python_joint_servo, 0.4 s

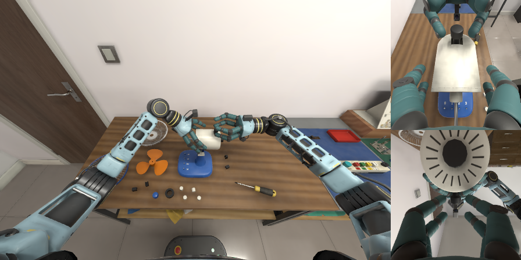R joints 37 47 -42 90 -38 62 5, 498 -91 308, 2 100 -7, -100 2 0, 33, tips 19 -25 131, 19 25 131, -19 25 131, -19 -25 131. L joints 42 16 -36 90 72 -85 44, 500 -24 241, -2 -70 -71, -100 2 0, 109, tips 19 63 131, 19 -63 131, -19 -63 131, -19 63 131. Torso joints 781. Base. Head 0 47. Camera 134 -1 681, 68 0 -73, 0 -100 0
right.servo_j([0.651, 0.829, -0.737, 1.562, -0.672, 1.090, 0.091])
right.gripper.move(0.033)
right.move_thumb(0.019, -0.025, 0.131)
right.move_index(0.019, 0.025, 0.131)
right.move_middle(-0.019, 0.025, 0.131)
right.move_ring(-0.019, -0.025, 0.131)
left.servo_j([0.741, 0.277, -0.624, 1.573, 1.264, -1.491, 0.766])
left.gripper.move(0.109)
left.move_thumb(0.019, 0.063, 0.131)
left.move_index(0.019, -0.063, 0.131)
left.move_middle(-0.019, -0.063, 0.131)
left.move_ring(-0.019, 0.063, 0.131)
torso.move(0.781)
base.move(0.000, 0.000, 0.000)
head.move(-0.001, 0.819)

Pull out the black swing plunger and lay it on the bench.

right.servo_j([0.651, 0.827, -0.739, 1.564, -0.674, 1.085, 0.092])
right.move_thumb(0.018, -0.025, 0.131)
right.move_index(0.019, 0.024, 0.131)
right.move_middle(-0.019, 0.024, 0.132)
right.move_ring(-0.019, -0.024, 0.131)
left.servo_j([0.731, 0.268, -0.634, 1.563, 1.250, -1.472, 0.757])
left.gripper.move(0.110)
